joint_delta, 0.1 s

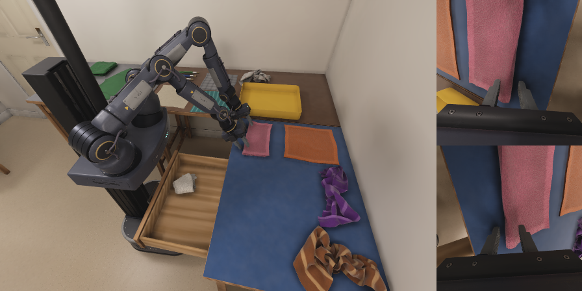R joints -62 88 -41 78 10 17 -41, 547 117 825, 52 -5 -85, 85 -7 52, 35. L joints 2 55 -22 102 -41 -12 -67, 563 284 825, 52 -4 -85, -85 7 -52, 33. Torso joints 577. Base. Camera 552 -616 1589, -13 68 -72, 99 13 -5

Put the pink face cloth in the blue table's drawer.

R503503500493500504500497 L503501505493497506502500
